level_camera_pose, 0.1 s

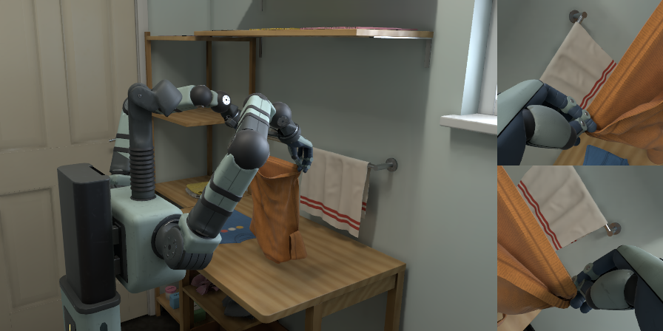R 151 360 1361, 6 100 4, 69 -7 72, 0, tips 12 55 95, 18 37 102, 4 33 99, -11 38 102. L 19 356 1546, 7 100 3, -92 7 -39, 0, tips 11 -46 99, 17 -36 101, 3 -48 106, -10 -40 102. Base. Camera 726, 0 25 97, 100 -1 0
R538590590506600504569493572000t500500500i500500500m500500500r500500500 L505589637507600503408507461000t500500500i500500500m500500500r500500500 B500500500

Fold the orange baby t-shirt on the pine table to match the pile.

R534590588506600504570493572000t505514489i498485490 L501589634507600503408507461000t506478483i499512493m501514493
